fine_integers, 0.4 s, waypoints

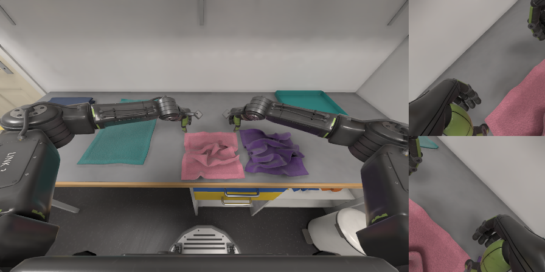R 582 -145 871, 5 1 -100, 98 19 5, 37, tips 15 21 124, 21 73 125, 4 73 125, -13 73 122, -28 76 109. L 577 85 873, 5 -2 -100, -98 19 -5, 38, tips 15 -20 124, 21 -73 125, 4 -73 125, -12 -74 121, -28 -75 109. Base. Head 0 49. Camera 102 0 1345, 66 0 -75, 0 -100 0
58177,-14462,87138,19832,24002,595,3720,1489,2085,12415,2124,7308,12530,423,7301,12531,-1278,7333,12191,-2759,7563,10912,57675,8486,87303,-19863,24035,-674,3780,1464,-2044,12419,2092,-7316,12515,382,-7331,12516,-1242,-7381,12142,-2751,-7522,10945,0,0,0,-5,8494

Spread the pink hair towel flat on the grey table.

56837,-14705,82028,19908,24356,125,3725,1504,2071,12415,2120,7314,12528,426,7308,12528,-1275,7339,12188,-2753,7604,10909,56304,8369,82208,-19833,24414,-217,3784,1483,-2032,12390,2089,-7322,12513,385,-7338,12513,-1238,-7409,12138,-2745,-7541,10944,3,17,1,7,8494
